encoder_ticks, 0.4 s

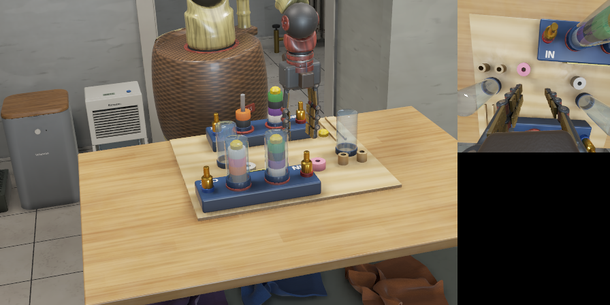R joints 17 28 30 76 -2 47 4, 637 -208 97, -1 -1 -100, -33 -94 1, 52. Torso joints 291. Base. Camera 1724 -1244 769, -72 54 -44, 62 78 -6
2237,2362,2385,2912,2021,2588,2095,52,291,0,0,2048

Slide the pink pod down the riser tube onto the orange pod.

2220,2457,2359,2819,2026,2599,2119,52,291,0,0,2048
